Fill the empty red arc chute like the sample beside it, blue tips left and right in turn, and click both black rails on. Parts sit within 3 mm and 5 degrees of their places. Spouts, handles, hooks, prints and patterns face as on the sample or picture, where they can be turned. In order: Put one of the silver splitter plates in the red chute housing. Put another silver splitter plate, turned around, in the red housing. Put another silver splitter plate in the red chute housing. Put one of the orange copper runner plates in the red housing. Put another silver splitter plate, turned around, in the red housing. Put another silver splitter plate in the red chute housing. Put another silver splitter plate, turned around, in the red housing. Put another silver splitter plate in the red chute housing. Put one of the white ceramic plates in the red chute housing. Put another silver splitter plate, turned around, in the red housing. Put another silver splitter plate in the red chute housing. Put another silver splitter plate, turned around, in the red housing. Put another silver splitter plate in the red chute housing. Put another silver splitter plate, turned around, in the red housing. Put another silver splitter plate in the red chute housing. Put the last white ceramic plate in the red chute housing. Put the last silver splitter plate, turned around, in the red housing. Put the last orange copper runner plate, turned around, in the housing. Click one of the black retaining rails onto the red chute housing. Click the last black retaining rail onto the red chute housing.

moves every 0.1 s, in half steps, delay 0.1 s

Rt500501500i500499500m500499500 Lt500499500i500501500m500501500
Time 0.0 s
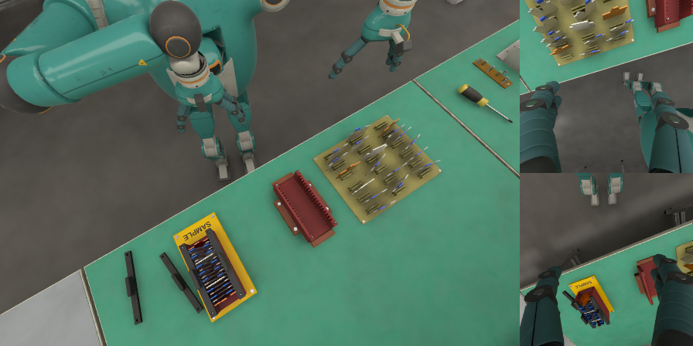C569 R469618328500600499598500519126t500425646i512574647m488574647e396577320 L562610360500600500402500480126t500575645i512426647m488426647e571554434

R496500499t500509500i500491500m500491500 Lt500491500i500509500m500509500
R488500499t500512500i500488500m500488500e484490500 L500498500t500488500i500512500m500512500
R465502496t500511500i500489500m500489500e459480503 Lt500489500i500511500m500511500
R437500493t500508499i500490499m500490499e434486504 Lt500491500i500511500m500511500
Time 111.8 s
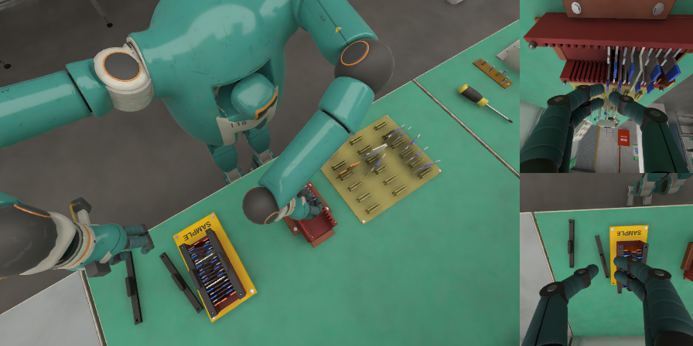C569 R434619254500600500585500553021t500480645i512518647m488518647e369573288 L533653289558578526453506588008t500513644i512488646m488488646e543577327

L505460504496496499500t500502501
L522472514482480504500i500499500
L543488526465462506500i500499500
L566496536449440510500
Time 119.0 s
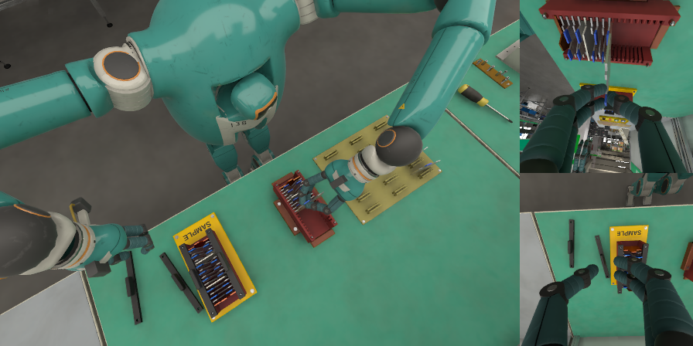C569 R434619255500600500585500553021t500480645i512518647m488518647e369573288 L528641284445580477549508413000t500507645i512493646m488494646e588566361

hold
hold
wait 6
L501504498498504499500
L501512498496506499500
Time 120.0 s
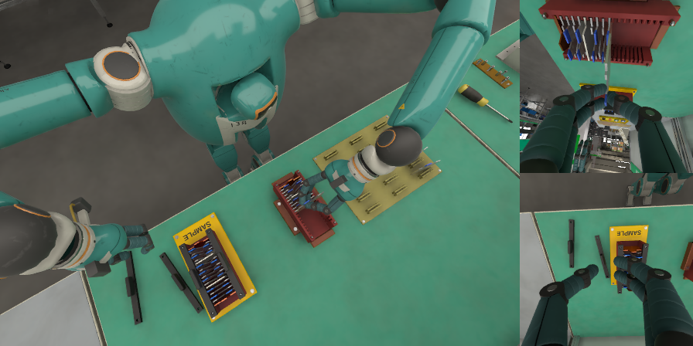C569 R434619254500600500585500553021t500480645i512518647m488518647e368573288 L528641284445580477549508413000t500507645i512493646m488494646e588567361

L501522498
L500528500
L500526500
L500524500
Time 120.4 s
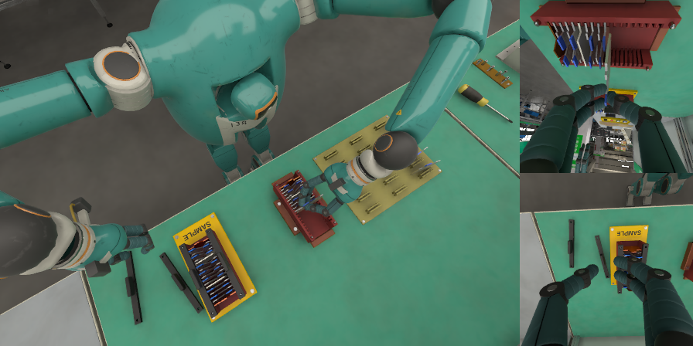C569 R434619254500600500585500553021t500480645i512518647m488518647e369573288 L528646283444580477547507412000t500507645i512493646m488494646e588570360

L500518500
L500512500
L500510500
L502512501499500502500
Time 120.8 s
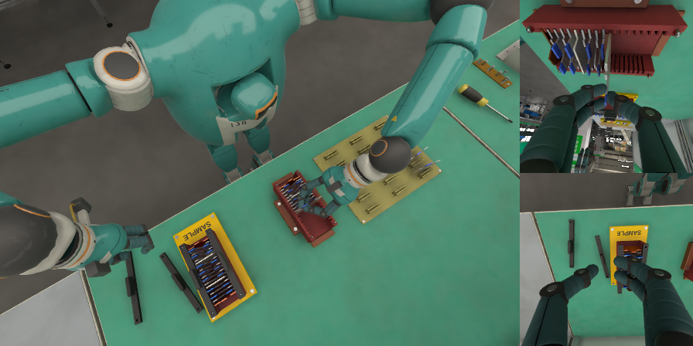C569 R434619254500600500585500553021t500480645i512518647m488518647e368573288 L528650283444580476547507412000t500507645i512493646m488494646e589572359

L502514501498500503500
L503516502499500504500
L504520501499500504500
L503524500
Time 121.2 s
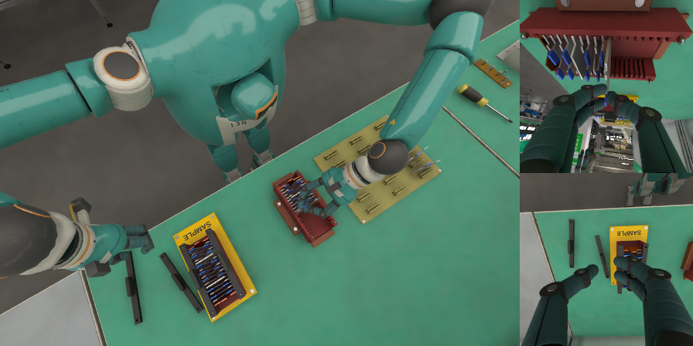C569 R434619254500600500585500553021t500480645i512518647m488518647e368573288 L529653284442578476546507412000t500507645i512493646m488494646e590576359

L500524500
L500520500
L500514500
L500508500
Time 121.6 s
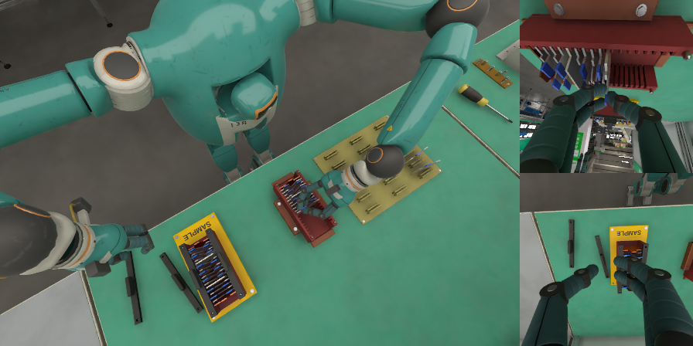C569 R434619254500600500585500553021t500480645i512518647m488518647e369573288 L529658284442578476546507412000t500507645i512493646m488494646e590579359

hold
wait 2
Lt500488494i500510495m500510495
L500498500t500501500i500501500m500501500
L500496500t500502500i500499500m500499500
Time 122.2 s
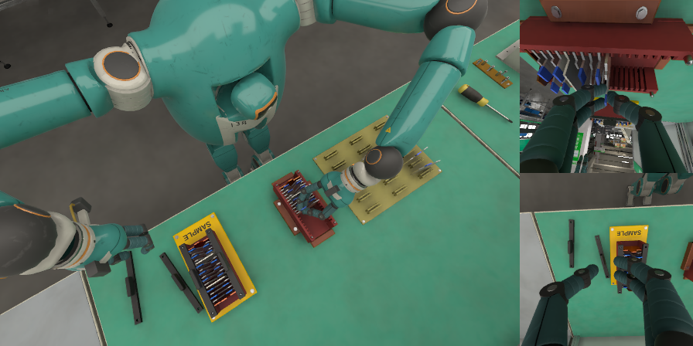C569 R434619254500600500585500553021t500480645i512518647m488518647e369573288 L529659284442578476546507412000t500508645i512493646m488493647e590579359

L500496500t500502500i500497500m500497500
L500494500t500503500i500496500m500496500
L500492500t500505500i500494500m500494500
L500482500
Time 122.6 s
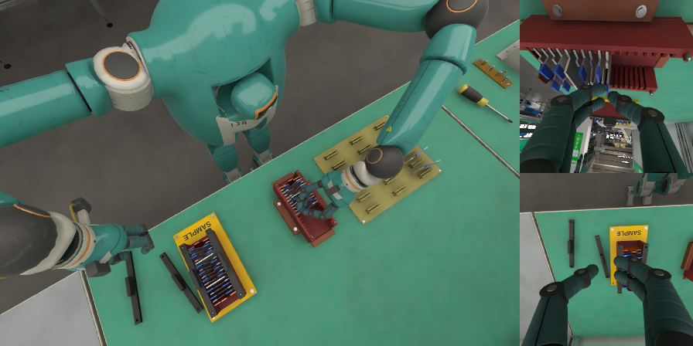C569 R434619254500600500585500553021t500480645i512518647m488518647e369573288 L529657284442578475546507412005t500512645i512490646m488490647e590578359

L499472502
L505462504
L515460507
L542474521497498500500
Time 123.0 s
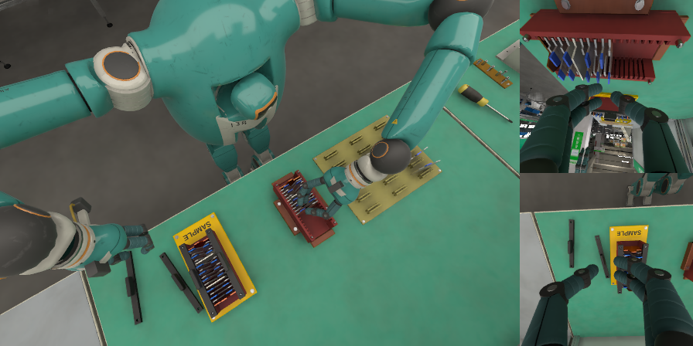C569 R434619254500600500585500553021t500480645i512518647m488518647e368573288 L531650285442578475547507412012t500515645i512486647m488486647e591574362

L572492534e532496556
L601500546500496500500
L615500555500496500500
L621498560500496500500
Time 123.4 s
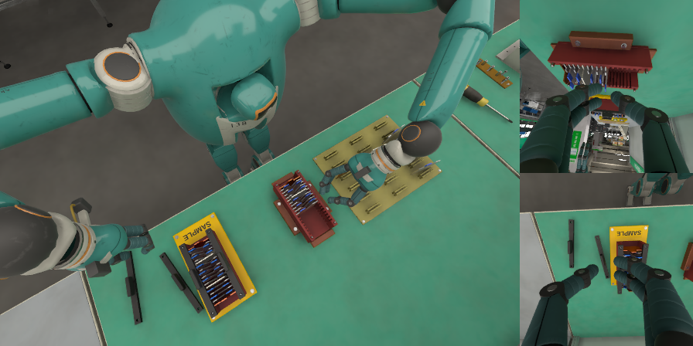C569 R434619254500600500585500552021t500480645i512518647m488518647e368573288 L551649294443577473549506413012t500515645i512486647m488486647e599574377

L624500559500496500500
L624502556500496500500
L622502555500496500500e513510564
L624500556499496502500e508506557
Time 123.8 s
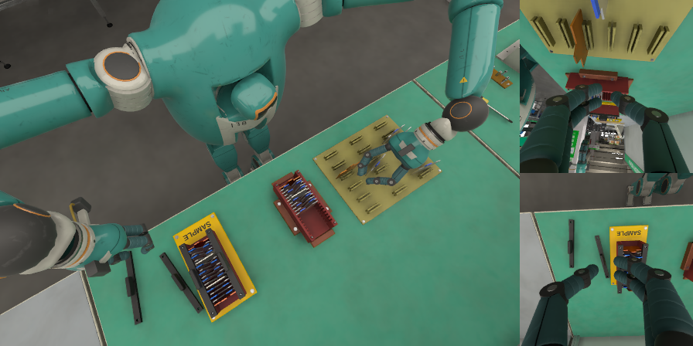C569 R434619254500600500585500552021t500480645i512518647m488518647e369573288 L578649308443577471552506415012t500515645i512486647m488486647e604577394

L622500558499496502500
L622502558498496499500
L624502556498494499500
L610508551
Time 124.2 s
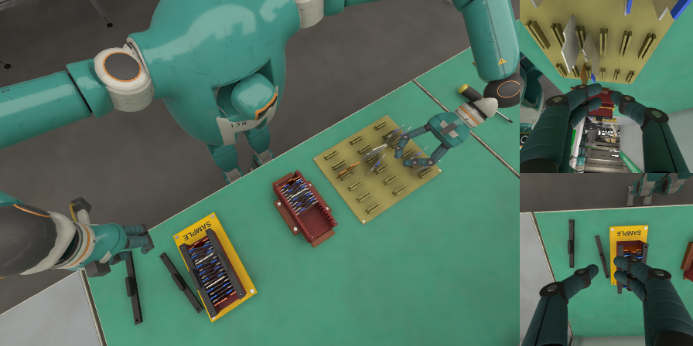C569 R434619255500600500585500552021t500480645i512518647m488518647e368573288 L605649321444576467555505417012t500515645i512486647m488486647e605580403

L593516543500496500500
L559520526
L530522513
L509514505
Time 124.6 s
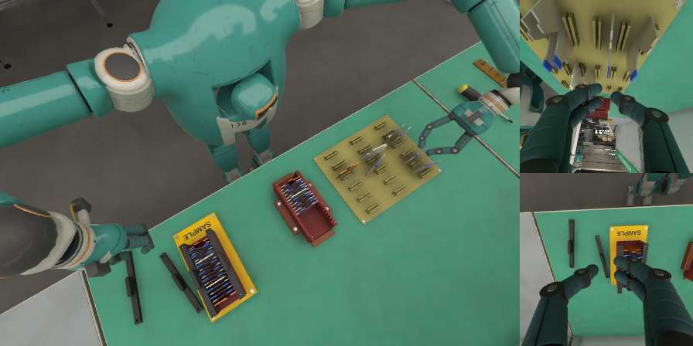C569 R434619254500600500585500552021t500480645i512518647m488518647e369573288 L619653328444576466556505417012t500515645i512486647m488486647e606585402

hold
hold
L500502500
hold
hold
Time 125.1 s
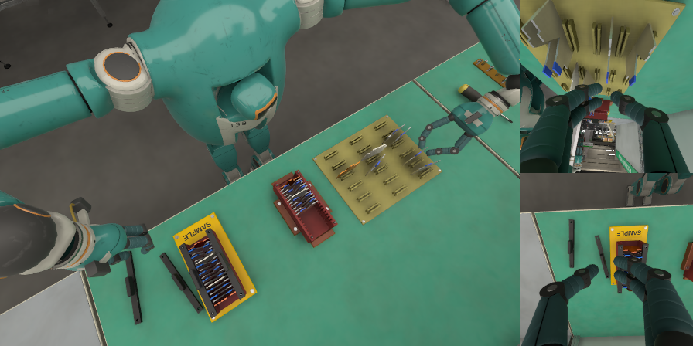C569 R434619254500600500585500553021t500480645i512518647m488518647e369573288 L619653328445576466556505418012t500515645i512486647m488486647e606585402

hold
L499510502
L499522502503500500500
L499536502e500508487
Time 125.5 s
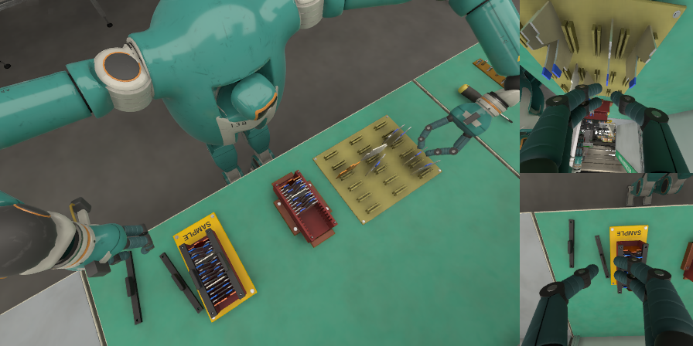C569 R434619254500600500585500553021t500480645i512518647m488518647e369573288 L619656328445577467556505418012t500515645i512486647m488486647e606586402

L499540502
L500530500
L500520500
L500508500
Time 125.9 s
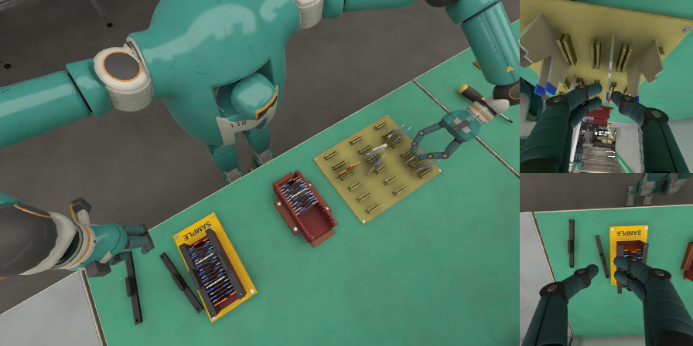C569 R434619254500600500585500553021t500480645i512518647m488518647e369573288 L619662329445577468556506418012t500515645i512486647m488486647e606588400

L500502500
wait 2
Lt500495500i500505500m500505500
hold
Li500505500m500506500
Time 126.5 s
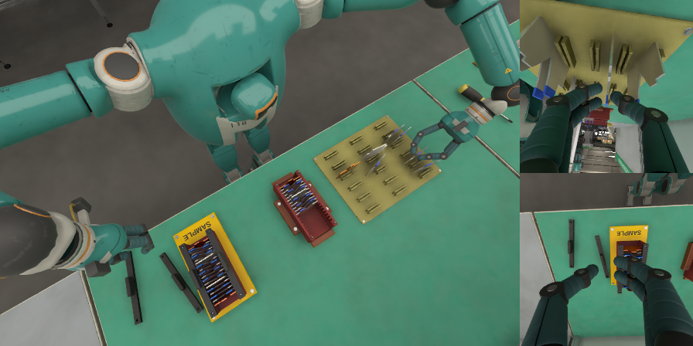C569 R434619254500600500585500553021t500480645i512518647m488518647e369573288 L619663329445577468556506418006t500512645i512489647m488489647e606588400

Lt500495500i500506500m500506500
Lt500495500i500506500m500506500
Lt500499500i500502500m500501500
Lt500492495i500506496m500508496
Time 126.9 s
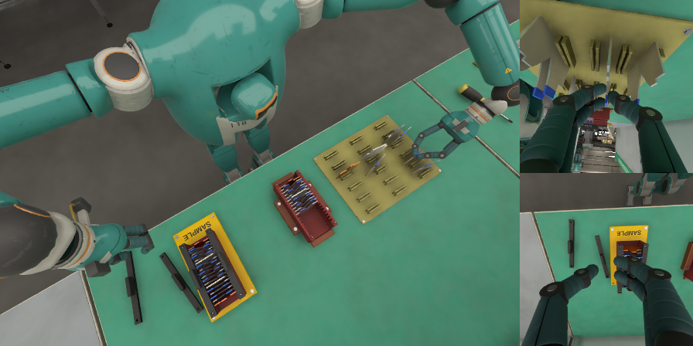C569 R434619254500600500585500553021t500480645i512518647m488518647e369573288 L619663329445577467556505418000t500509646i512493648m488493648e606588400

Lt500482490i500513493m500514492
Lt500476485i500518490m500519489
hold
Lt500478487i500518491
